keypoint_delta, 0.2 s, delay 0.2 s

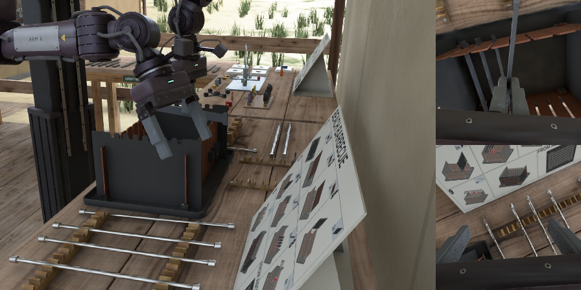R -52 252 705, 42 87 -27, -54 0 -84, 110. L -70 269 1003, 1 100 0, -48 1 -88, 5. Base. Camera 457, 1 34 94, 100 -2 0

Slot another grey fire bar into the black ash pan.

R500500499 L449511497505500504490500500 B500500500
